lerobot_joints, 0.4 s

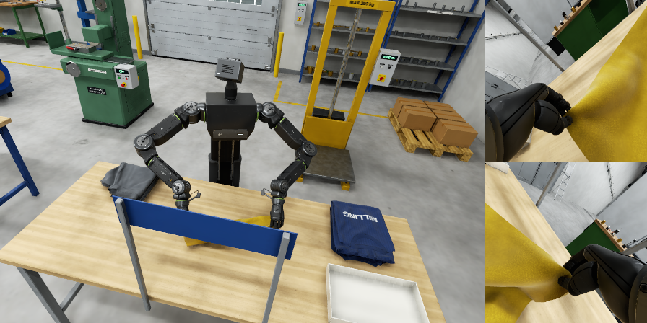R joints 64 54 -88 97 33 -47 64, 585 -245 135, 9 0 -100, 99 4 9, 1, tips 14 36 103, 17 51 105, 3 49 104, -11 45 102, -23 46 92. L joints 53 44 -73 94 33 -50 48, 585 166 122, 8 -2 -100, -97 23 -8, 1, tips 10 -37 102, 18 -50 106, 4 -50 105, -10 -44 103, -23 -46 92. Torso joints 845. Base. Camera 1445 -180 1155, -80 16 -58, 14 99 7
{"right_j1.pos": 64.0, "right_j2.pos": 53.6, "right_j3.pos": -87.9, "right_j4.pos": 96.7, "right_j5.pos": 32.7, "right_j6.pos": -46.8, "right_j7.pos": 63.8, "right_grip.pos": 2, "right_thumb_x.pos": 13.5, "right_thumb_y.pos": 36.1, "right_thumb_z.pos": 102.5, "right_index_x.pos": 17.3, "right_index_y.pos": 50.9, "right_index_z.pos": 105.3, "right_middle_x.pos": 3.1, "right_middle_y.pos": 49.1, "right_middle_z.pos": 104.4, "right_ring_x.pos": -10.9, "right_ring_y.pos": 45.2, "right_ring_z.pos": 102.2, "right_little_x.pos": -23.3, "right_little_y.pos": 46.4, "right_little_z.pos": 91.5, "left_j1.pos": 52.6, "left_j2.pos": 43.6, "left_j3.pos": -73.2, "left_j4.pos": 94.1, "left_j5.pos": 32.8, "left_j6.pos": -49.7, "left_j7.pos": 47.9, "left_grip.pos": 1, "left_thumb_x.pos": 10.2, "left_thumb_y.pos": -36.9, "left_thumb_z.pos": 101.9, "left_index_x.pos": 18.4, "left_index_y.pos": -50.3, "left_index_z.pos": 105.7, "left_middle_x.pos": 3.7, "left_middle_y.pos": -49.9, "left_middle_z.pos": 105.2, "left_ring_x.pos": -10.3, "left_ring_y.pos": -43.9, "left_ring_z.pos": 102.5, "left_little_x.pos": -23.4, "left_little_y.pos": -45.7, "left_little_z.pos": 92.1, "t1.pos": 845.0, "forward.pos": 0.0, "left.pos": 0.0, "turn_left.pos": 0.0}

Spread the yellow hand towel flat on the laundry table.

{"right_j1.pos": 66.6, "right_j2.pos": 56.5, "right_j3.pos": -86.1, "right_j4.pos": 104.6, "right_j5.pos": 32.8, "right_j6.pos": -53.4, "right_j7.pos": 66.2, "right_grip.pos": 0, "right_thumb_x.pos": 14.8, "right_thumb_y.pos": 51.4, "right_thumb_z.pos": 95.5, "right_index_x.pos": 17.1, "right_index_y.pos": 39.3, "right_index_z.pos": 100.7, "right_middle_x.pos": 3.4, "right_middle_y.pos": 44.6, "right_middle_z.pos": 102.5, "right_ring_x.pos": -10.9, "right_ring_y.pos": 45.1, "right_ring_z.pos": 102.2, "right_little_x.pos": -23.2, "right_little_y.pos": 46.4, "right_little_z.pos": 91.5, "left_j1.pos": 53.4, "left_j2.pos": 47.2, "left_j3.pos": -69.3, "left_j4.pos": 103.8, "left_j5.pos": 29.3, "left_j6.pos": -60.4, "left_j7.pos": 56.6, "left_grip.pos": 0, "left_thumb_x.pos": 15.3, "left_thumb_y.pos": -51.9, "left_thumb_z.pos": 95.1, "left_index_x.pos": 16.9, "left_index_y.pos": -37.2, "left_index_z.pos": 100.7, "left_middle_x.pos": 4.1, "left_middle_y.pos": -43.5, "left_middle_z.pos": 102.2, "left_ring_x.pos": -10.3, "left_ring_y.pos": -44.7, "left_ring_z.pos": 102.5, "left_little_x.pos": -23.4, "left_little_y.pos": -45.7, "left_little_z.pos": 92.2, "t1.pos": 844.5, "forward.pos": 0.0, "left.pos": 0.0, "turn_left.pos": 0.0}
